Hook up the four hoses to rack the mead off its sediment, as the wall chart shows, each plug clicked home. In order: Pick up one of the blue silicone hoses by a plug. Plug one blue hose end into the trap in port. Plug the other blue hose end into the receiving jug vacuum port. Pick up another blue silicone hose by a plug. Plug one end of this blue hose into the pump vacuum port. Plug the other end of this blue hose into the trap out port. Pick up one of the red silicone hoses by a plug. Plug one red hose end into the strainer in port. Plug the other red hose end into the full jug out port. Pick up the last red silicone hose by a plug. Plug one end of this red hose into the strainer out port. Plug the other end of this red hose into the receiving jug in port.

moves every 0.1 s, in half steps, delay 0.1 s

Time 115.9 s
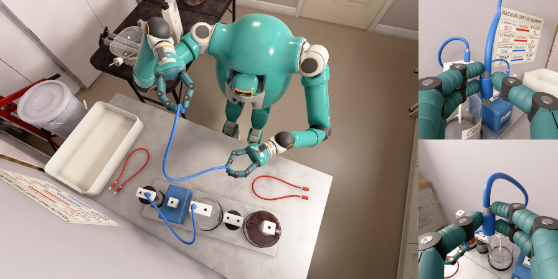C564 R466618328525523406404498473008t500487645i512511646m488513647e414670400 L501672302414491449449496586008t500512646i512487647m488485647e601724357

R438578471485512498500 L472432458503468487500
R438576471485510498500 L441458464503470487500e392462459
R438576471485510498500 L412484472501472487500e384468477
R438578471487508497500 L399502479501476489500e385474496
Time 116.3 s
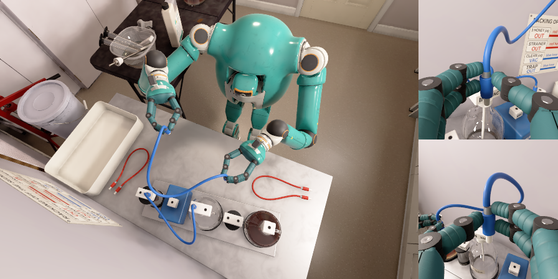C564 R454632323519513403402497481008t500487645i512511646m488513647e412687408 L495660294426499433433500574008t500512646i512487647m488485647e584718349

R438576471489506499500 L396508484502482491500e396474505
R438576471494504500500 L396512484500490494500e411472509
R438576471498504499500 L396514484499494498500e424472510
R438576471 L396514484
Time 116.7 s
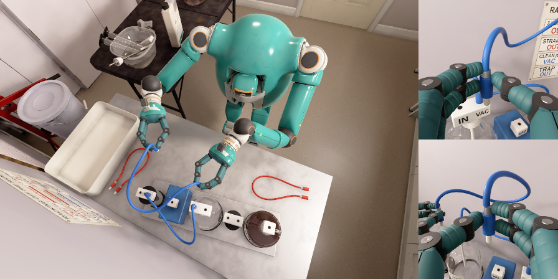C564 R440649316515505401401497485008t500487645i512511646m488513647e413703419 L472662290435505424424505565008t500512646i512487647m488485647e561712349

R438576471500500500500 L398518484
R441574472e494512533 L407534484
R441574472e493506529 L419554484
R438574471 L445578488
